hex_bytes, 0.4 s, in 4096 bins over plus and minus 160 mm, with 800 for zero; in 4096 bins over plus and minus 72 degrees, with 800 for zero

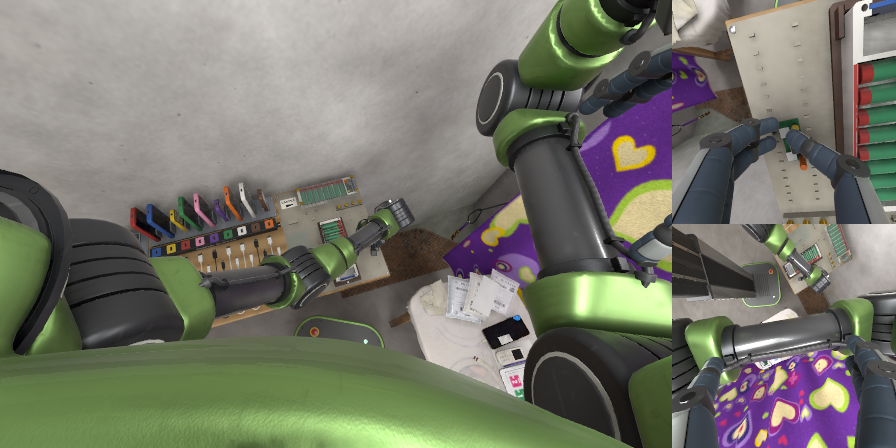R 244 192 140, 0 100 0, 17 0 99, 126, tips 0 -75 146, 12 74 147, -12 74 147. L 116 928 342, 7 100 1, -100 7 0, 8, tips 0 11 143, 12 -14 146, -12 -15 146. Base. Head 10 66. Camera 1815, 0 91 41, 100 0 0

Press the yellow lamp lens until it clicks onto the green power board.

8047FF7FF80080080000080080080080080080080080080080D80A81E800800800DA580083B81C800800800800800800800800800800800
